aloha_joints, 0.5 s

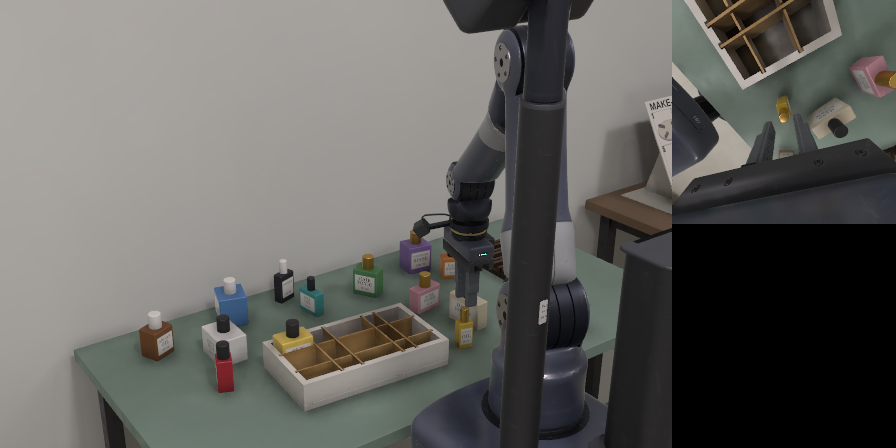R joints 19 18 117 0 45 -95, 345 -101 107, 0 0 -100, 97 -25 0, 29. Torso joints 518. Base. Camera -799 908 899, 77 -49 -39, -55 -84 -2
[0.338, 0.317, 2.038, -0.004, 0.785, -1.655, 0.26, 0.518, 0.000, 0.000, 0.000]

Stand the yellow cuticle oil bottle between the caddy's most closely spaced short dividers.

[0.335, 0.349, 2.046, -0.004, 0.746, -1.652, 0.26, 0.518, 0.000, 0.000, 0.001]
